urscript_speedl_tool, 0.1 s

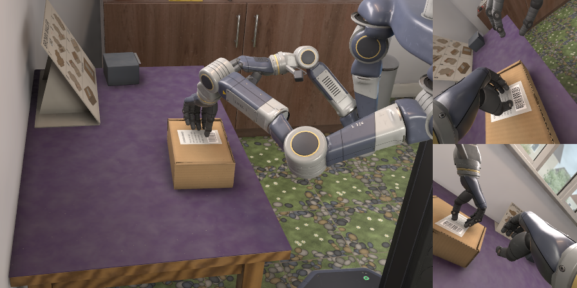R 87 714 1515, -61 79 -9, -78 -62 -12, 34, tips 15 22 125, 21 71 126, 4 71 126, -13 72 122, -27 74 110. L 20 778 1388, 1 100 -2, 32 -2 -95, 24, tips 15 -27 125, 21 -67 126, 4 -66 125, -12 -66 122, -27 -69 109. Base. Camera 876, 3 51 86, 100 -7 0

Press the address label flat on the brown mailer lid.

speedl(in_tool([0.000, 0.000, 0.000, 0.00, 0.00, 0.00]), a=5) # right
rq_move(163) # right
set_thumb([0.000, 0.000, 0.000]) # right
set_index([0.000, 0.000, 0.000]) # right
set_middle([0.000, 0.000, 0.000]) # right
set_ring([0.000, 0.000, 0.000]) # right
set_little([0.000, 0.000, 0.000]) # right
speedl(in_tool([-0.113, -0.021, 0.016, 0.00, 0.00, 0.00]), a=5) # left
rq_move(191) # left
set_thumb([0.000, 0.000, 0.000]) # left
set_index([0.000, 0.000, 0.000]) # left
set_middle([0.000, 0.000, 0.000]) # left
set_ring([0.000, 0.000, 0.000]) # left
set_little([0.000, 0.000, 0.000]) # left
set_base([0.000, 0.000, 0.00])
